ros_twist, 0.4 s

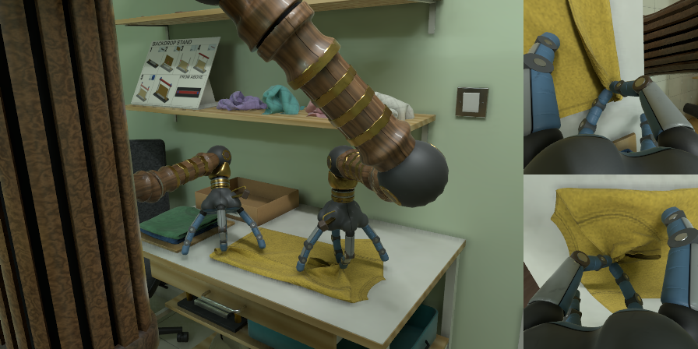R 555 -209 44, -1 0 -100, 68 73 0, 0, tips 0 -10 176, 115 0 177, 0 9 175, -122 0 175. L 461 139 35, -37 -34 -86, -64 -58 51, 0, tips 0 10 174, 116 0 177, 0 -8 173, -116 0 177. Base. Camera -436 -726 617, 75 59 -28, 61 -79 -4

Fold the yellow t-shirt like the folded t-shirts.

right_twist: {linear: {x: 0.012, y: 0.001, z: -0.006}, angular: {x: 0.00, y: 0.00, z: 0.00}}
right_gripper: {position: 0.000}
right_thumb: {thumb_x: 0.000, thumb_y: 0.000, thumb_z: 0.000}
right_index: {index_x: 0.000, index_y: 0.000, index_z: 0.000}
right_middle: {middle_x: 0.000, middle_y: 0.000, middle_z: 0.000}
right_ring: {ring_x: 0.000, ring_y: 0.000, ring_z: 0.000}
left_twist: {linear: {x: 0.003, y: 0.001, z: -0.003}, angular: {x: -0.03, y: 0.06, z: 0.12}}
left_gripper: {position: 0.000}
left_thumb: {thumb_x: 0.000, thumb_y: 0.000, thumb_z: 0.000}
left_index: {index_x: 0.000, index_y: 0.000, index_z: 0.000}
left_middle: {middle_x: 0.000, middle_y: 0.000, middle_z: 0.000}
left_ring: {ring_x: 0.000, ring_y: 0.000, ring_z: 0.000}
cmd_vel: {linear: {x: 0.000, y: 0.000}, angular: {z: 0.000}}
